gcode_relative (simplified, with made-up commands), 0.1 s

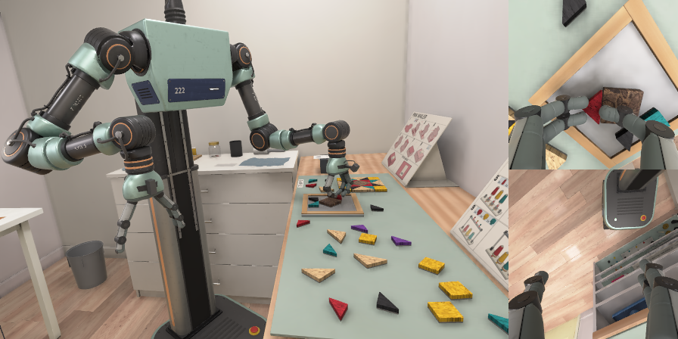R 285 -317 112, 0 0 -100, 0 100 0, 126, tips 0 -75 146, 12 74 147, -12 74 147. L 450 302 31, 1 0 -100, -25 -97 0, 14, tips 0 16 129, 12 -14 131, -12 -15 132. Base. Camera 888 -605 390, -66 72 -24, 75 66 -8

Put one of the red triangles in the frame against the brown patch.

T2 G91 G1 X0.0 Y0.0 Z0.0 A0.0 B0.0 C0.0 S0.0
